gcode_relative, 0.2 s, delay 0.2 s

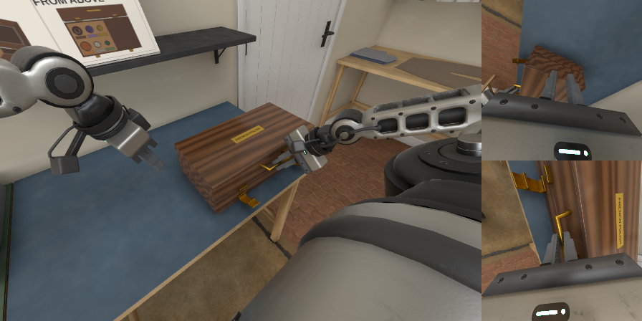R 322 -383 103, 54 26 -80, 83 -1 56, 10. L 441 -91 211, 7 -30 -95, 97 23 0, 20. Base. Head -40 45. Camera 103 -52 498, 54 -45 -71, -64 -77 0

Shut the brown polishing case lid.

T1 G91 G1 X-1.2 Y-0.7 Z-4.1 A0.0 B0.0 C0.0 S6.8
